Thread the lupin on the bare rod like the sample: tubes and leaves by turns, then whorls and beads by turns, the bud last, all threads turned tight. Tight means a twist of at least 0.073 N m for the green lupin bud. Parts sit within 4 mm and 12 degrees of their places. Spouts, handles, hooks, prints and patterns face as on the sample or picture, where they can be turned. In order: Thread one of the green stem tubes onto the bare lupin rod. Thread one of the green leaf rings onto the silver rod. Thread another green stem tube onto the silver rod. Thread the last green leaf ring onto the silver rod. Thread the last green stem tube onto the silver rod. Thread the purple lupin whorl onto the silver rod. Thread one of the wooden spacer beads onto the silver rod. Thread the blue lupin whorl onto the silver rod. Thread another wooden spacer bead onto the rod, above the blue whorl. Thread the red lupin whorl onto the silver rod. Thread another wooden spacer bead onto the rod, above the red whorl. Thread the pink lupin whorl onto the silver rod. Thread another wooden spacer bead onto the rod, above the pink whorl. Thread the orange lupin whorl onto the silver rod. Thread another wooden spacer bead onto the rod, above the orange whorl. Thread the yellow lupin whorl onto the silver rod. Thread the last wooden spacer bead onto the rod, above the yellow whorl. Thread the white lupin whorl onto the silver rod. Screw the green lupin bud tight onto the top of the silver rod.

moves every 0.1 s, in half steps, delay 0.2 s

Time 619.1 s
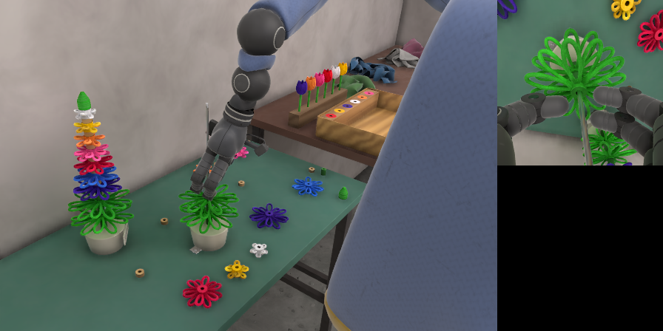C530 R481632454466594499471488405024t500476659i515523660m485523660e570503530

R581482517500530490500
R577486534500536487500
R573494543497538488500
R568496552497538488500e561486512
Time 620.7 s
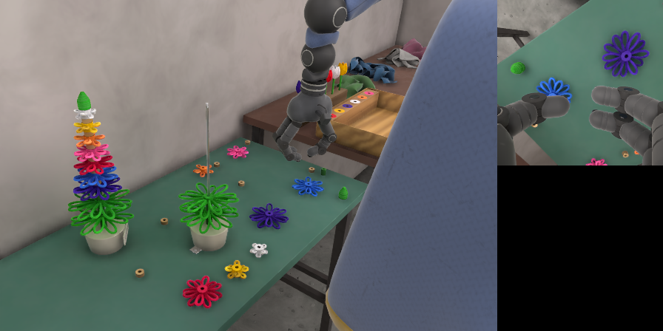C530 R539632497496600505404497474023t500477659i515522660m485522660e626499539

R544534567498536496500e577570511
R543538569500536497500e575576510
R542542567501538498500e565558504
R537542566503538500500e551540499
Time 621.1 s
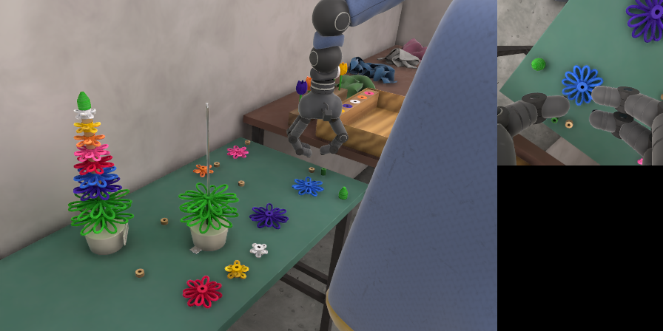C530 R549639512500600500400500502023t500477659i515522660m485522660e643508541

R534544567503538500500e547538498
R530540563503534500500e537534498
R526536555503530500500e538542499
R521526539503520500500e528544499
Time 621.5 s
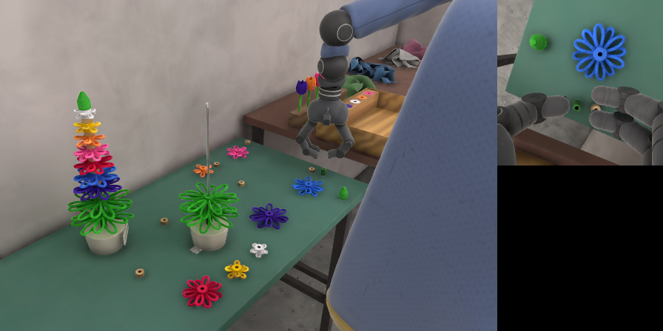C530 R558649528500600499405501531023t500477659i515522660m485522660e654518541

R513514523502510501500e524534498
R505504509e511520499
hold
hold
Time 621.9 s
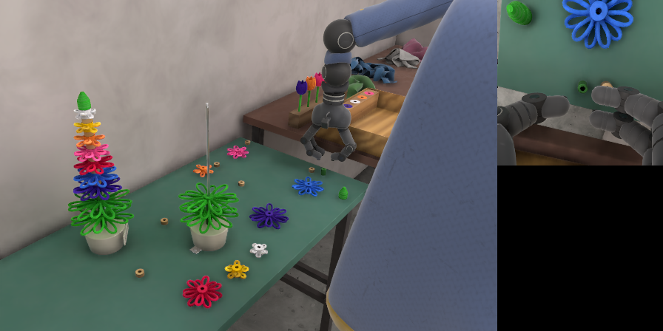C530 R562655538500600499411500546023t500477659i515522660m485522660e660526541

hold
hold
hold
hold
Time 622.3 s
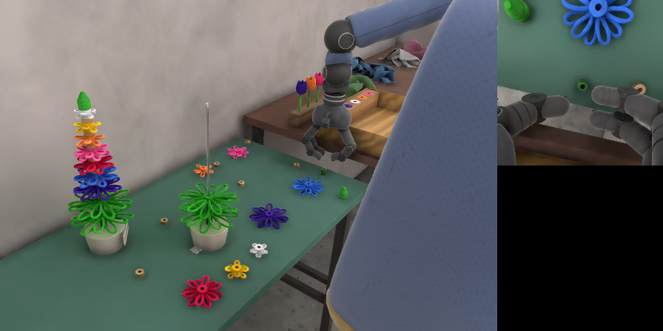C530 R562655538500600500411500546023t500477659i515522660m485522660e661527541

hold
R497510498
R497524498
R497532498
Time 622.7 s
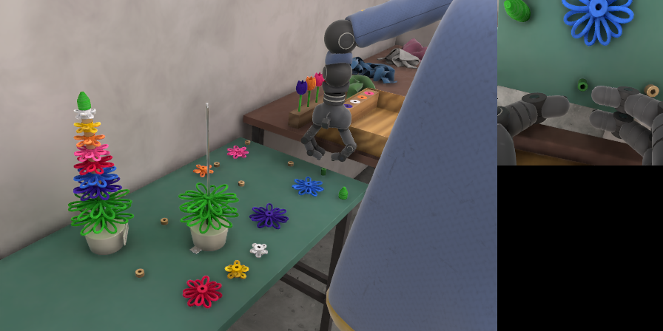C530 R562655538500600500411500546023t500477659i515522660m485522660e661527541

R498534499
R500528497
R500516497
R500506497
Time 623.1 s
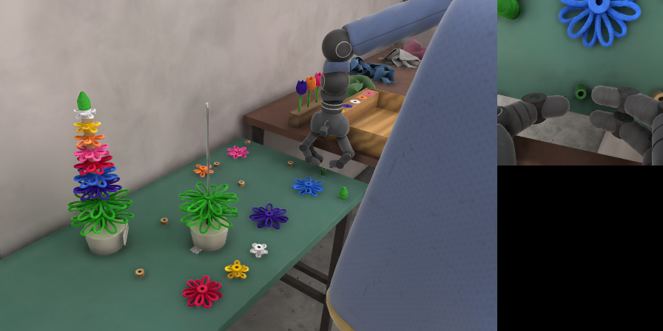C530 R562662538500600500411500546023t500477659i515522660m485522660e659530542

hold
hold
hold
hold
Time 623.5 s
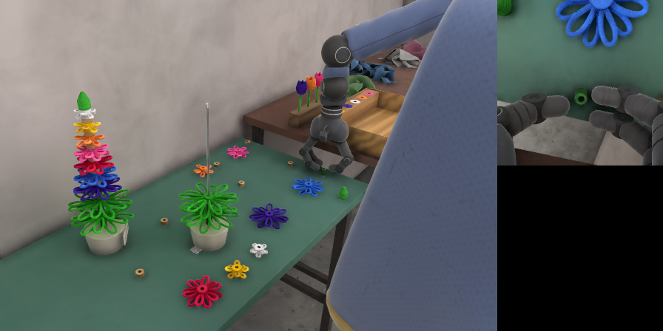C530 R562665538500600500411500546023t500477659i515522660m485522660e658532542

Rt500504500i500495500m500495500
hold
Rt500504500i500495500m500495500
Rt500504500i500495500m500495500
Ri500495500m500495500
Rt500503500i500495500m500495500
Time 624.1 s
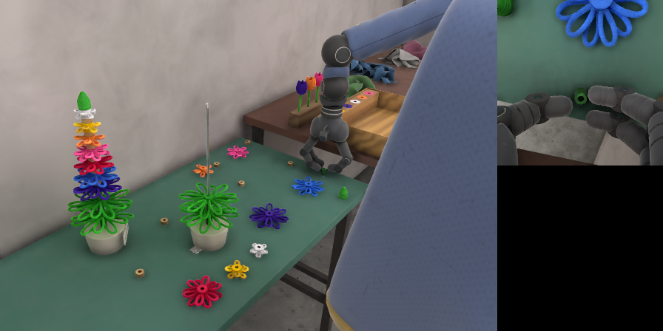C530 R562665538500600500411500546014t500480659i515517660m485517660e658532542

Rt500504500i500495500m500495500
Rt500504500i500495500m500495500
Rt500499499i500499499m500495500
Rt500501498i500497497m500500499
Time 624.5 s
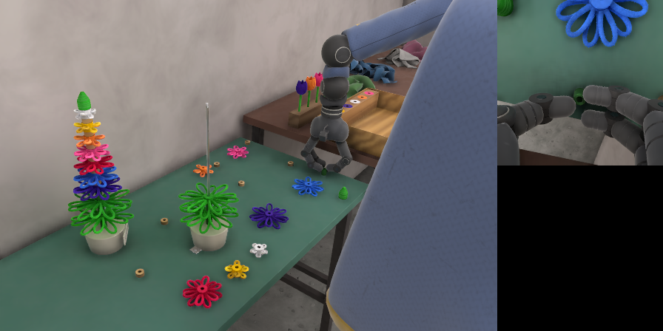C530 R562665538500600500411500546006t500484659i515512661m485512660e658532542

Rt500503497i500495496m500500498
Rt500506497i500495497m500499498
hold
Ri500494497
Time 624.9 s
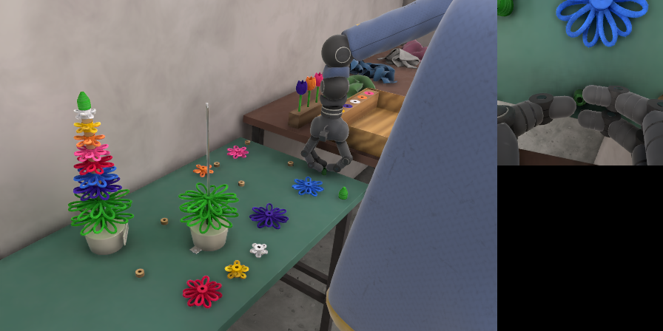C530 R562665538500600500411500546004t500484658i515512660m485509659e658532542

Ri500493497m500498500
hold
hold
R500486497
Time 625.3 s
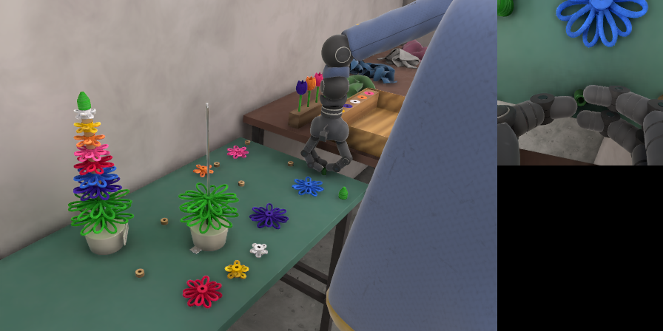C530 R562665538500600500411500546002t500485658i515513661m485507658e658532542

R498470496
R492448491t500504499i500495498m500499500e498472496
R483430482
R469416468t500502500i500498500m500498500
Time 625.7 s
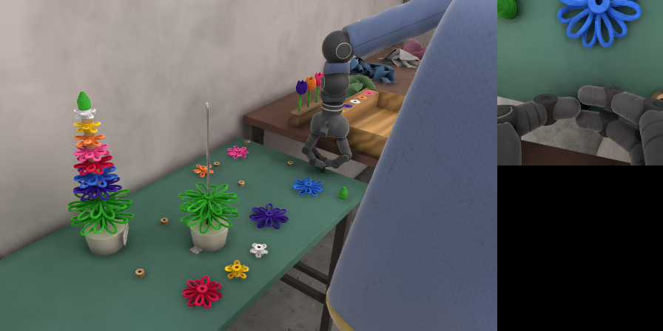C530 R561661538499600500411500546000t500489656i515507658m485506658e659531542

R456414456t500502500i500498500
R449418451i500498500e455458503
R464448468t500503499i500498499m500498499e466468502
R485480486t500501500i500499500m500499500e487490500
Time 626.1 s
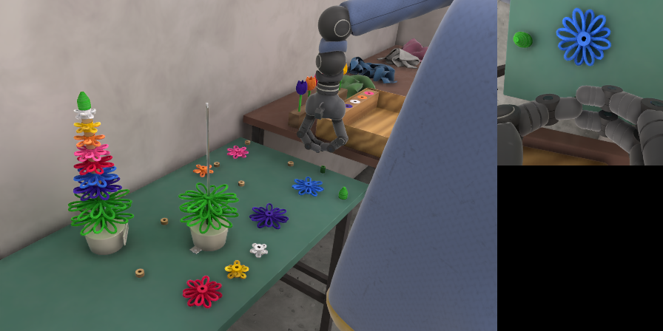C530 R554644531499600500411499546000t500491656i515505658m485505659e656522541

Rt500499501i500500501m500500501
R501498498500500500500
R503502502t500498501i500502500m500502500
R507510508t500493501i500508500m500508500
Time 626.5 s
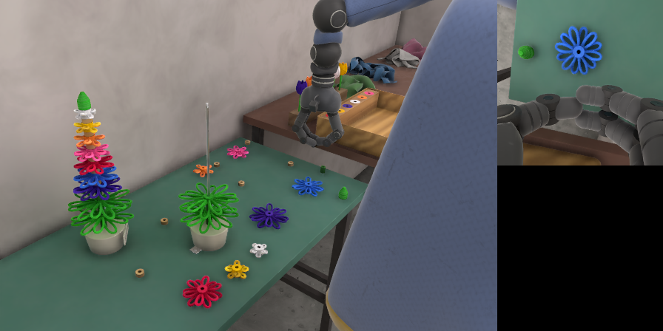C530 R551639528500600500411500546000t500491657i515505659m485505659e651517542

R519524522503502500500t500488503i500515501m500515501
R532540537508506499500t500488501i500515501m500514501
R539550545511508499500
R539552545514508498500e518526499
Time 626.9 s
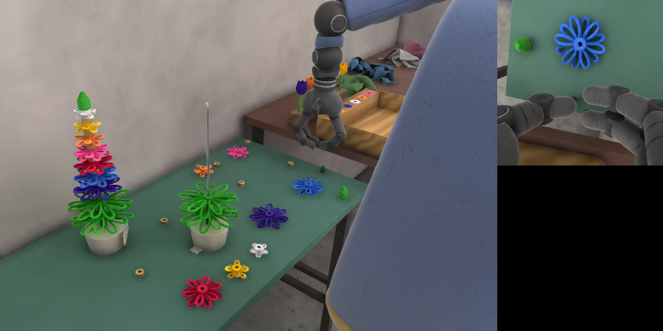C530 R554644532500600502412499547011t500482659i515515660m485515660e653519542

R532542537511506499500m500502500
R520526526508504499500
R510512513
R503502502
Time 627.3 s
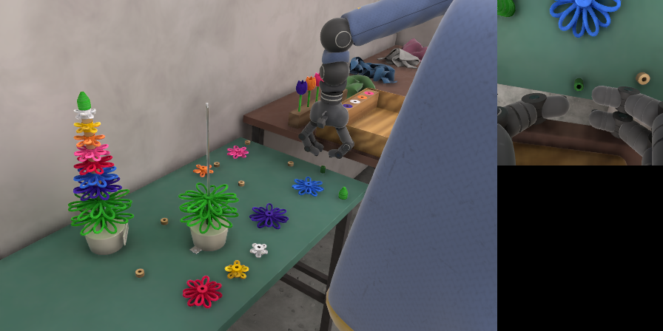C530 R561654542502600509414497551023t500476659i515522660m485522660e657525542

hold
hold
R498510496
R498524493
R498534493
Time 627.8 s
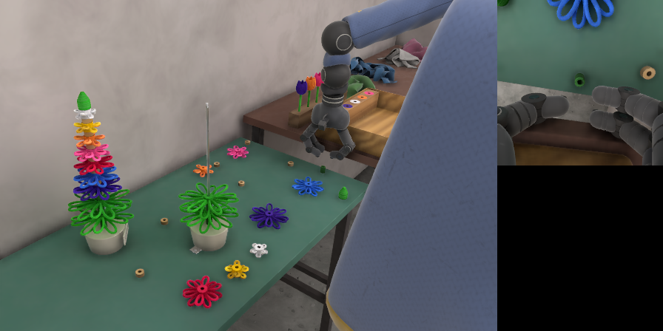C530 R562655543502599510414496552023t500476659i515522660m485522660e658526542

R498536493
R499534494e489516504
R500528497
R500520497
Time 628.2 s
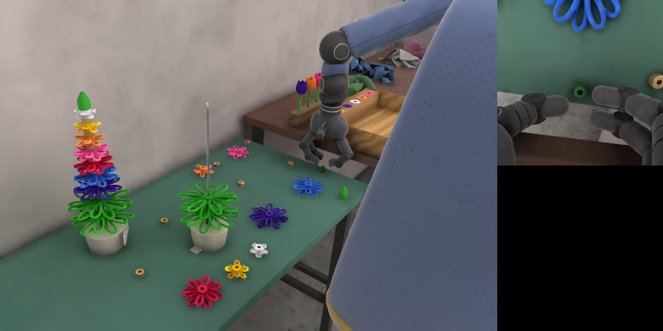C530 R562663542502599510414497552023t500476659i515522660m485522660e656530543

R501514496e512528501
hold
R501500498
hold
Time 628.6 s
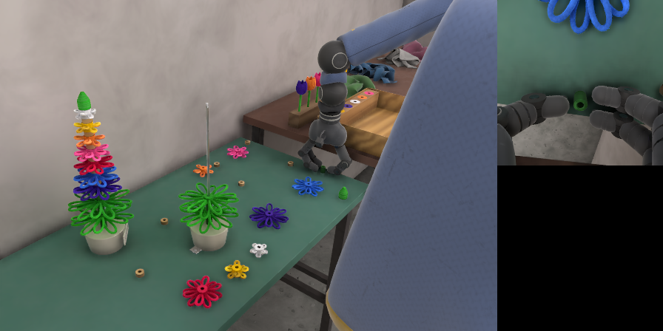C530 R562668542502599510414496552023t500476659i515522660m485522660e655533543

hold
hold
hold
R501498498
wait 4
R501500498
Ri500500501
hold
R500500497
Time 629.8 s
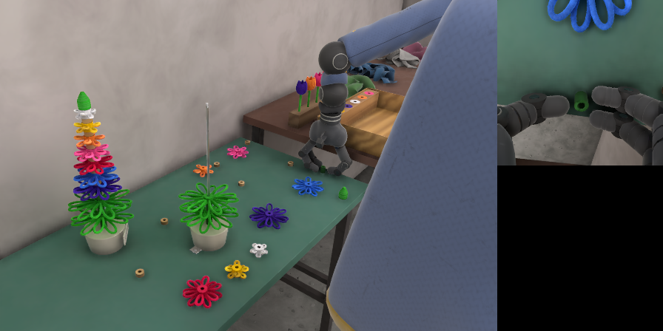C530 R562669542502599510414496552023t500476659i515522660m485522660e655534543

hold
Rt500504500i500497501m500495500
R500492497t500505500i500496501
R500486497i500495501m500495500
R498486499t500504500i500495500m500495500
Rt500503500i500494500m500495500
Rt500503500i500494500m500495500
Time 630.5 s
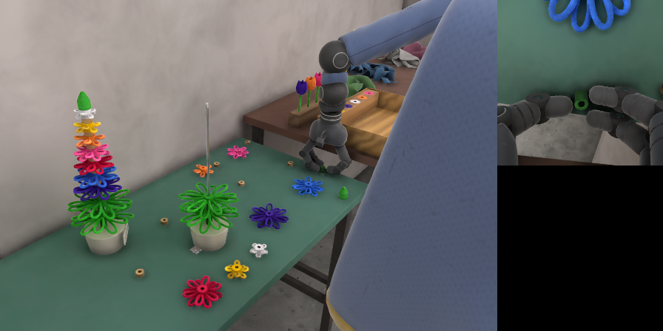C530 R562668542502599510414496552015t500481659i515518661m485518660e656534543

Rt500504500i500494500m500494500
Rt500499500i500500499m500495500
Rt500500499i500498498m500499499
Rt500502498i500496498m500500499
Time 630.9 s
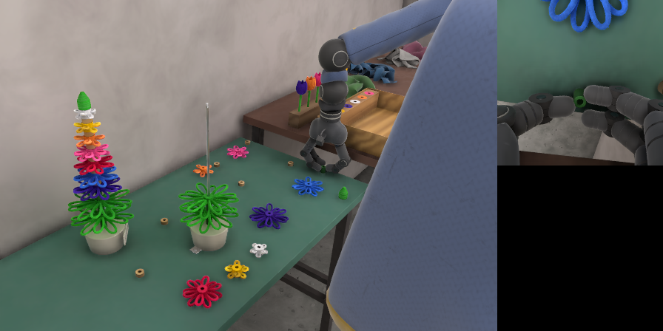C530 R562667542502599510414496552006t500483659i515513661m485512661e656533543

Rt500505497i500495498m500499498
Rt500506497i500494498m500497498
hold
hold
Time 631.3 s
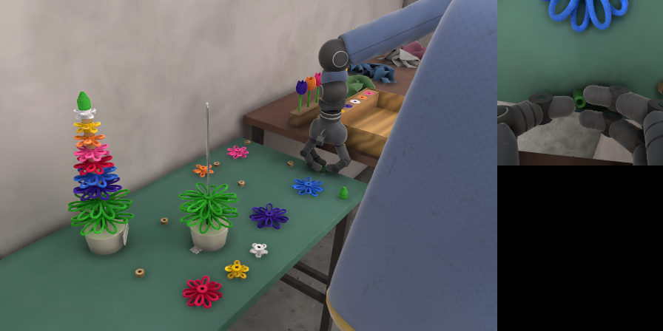C530 R562667542502599510414496552005t500483658i515513660m485509659e656533543

Ri500493497
Rm500499500
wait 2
R500486497
R498470496
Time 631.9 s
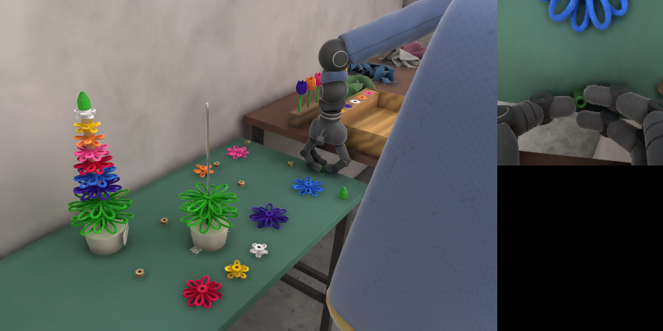C530 R562667542502599510414496552003t500484658i515513661m485507658e656533543

R489446491
R474426485e491464498
R456416476e469454501
R441416465e451456505
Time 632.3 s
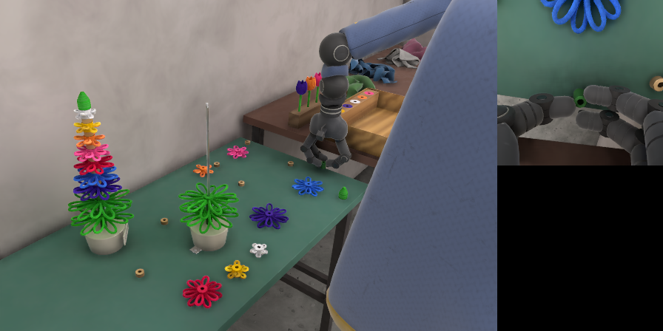C530 R561661541502599511414496552003t500484658i515513661m485506658e656531543

R433420459498490499500e444456504
R429426455498480499500e439456504
R428430452500476500500e434440497
R428432449500472500500e425426490
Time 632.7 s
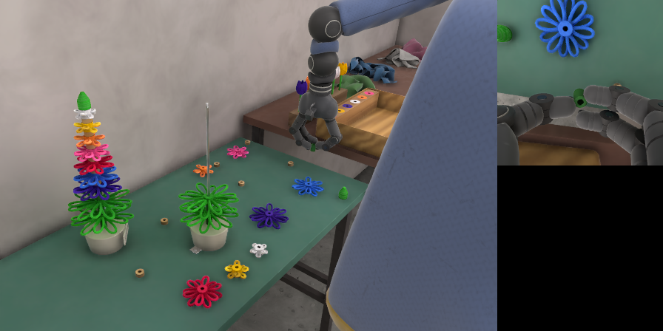C530 R549643535501599510413496549003t500484658i515513661m485506658e647520543

R427432444500470500500e430434489
R428434442500470500500e435452490
R428438442498470499500e439460491
R430440441497470500500e437462487
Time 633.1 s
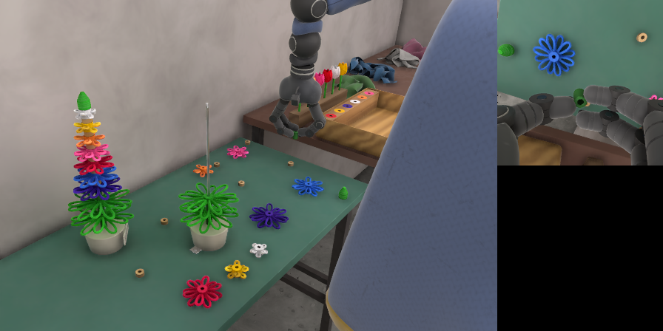C530 R534629523499599511405496530003t500484658i515513661m485506658e630505541

R428440439499472502500e436454481
R430440436500472500500e432428468
R429440435500470500500e432428463
R432438435499470502500e443444466
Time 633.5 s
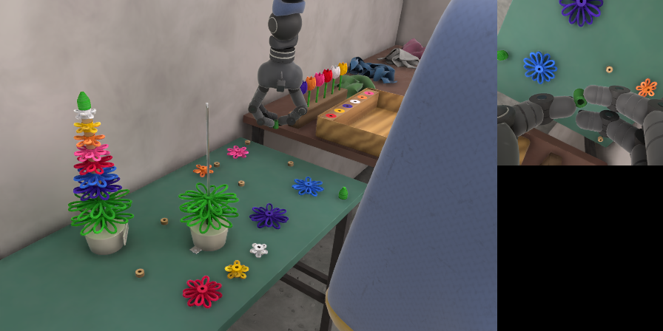C530 R518616511497599510400496508003t500484658i515513661m485506658e615494538

R434440434497470500500
R436438436497470500500
R437436434499470502500
R438434432500470500500e451458465
